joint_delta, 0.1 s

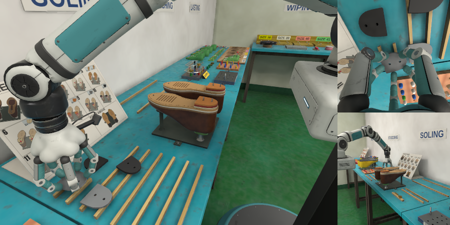R joints -33 65 59 0 56 -81, 647 377 855, 1 0 -100, -40 92 0, 49, tips 0 -31 145, 31 -11 146, 19 27 146, -19 27 146, -31 -10 146. Torso joints 719. Base. Camera 293 574 1209, 36 -80 -48, -92 -40 -1

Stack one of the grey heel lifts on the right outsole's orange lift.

R514410643501449488485t500501500i496502498m499497499r501497499l505502498 B500500500
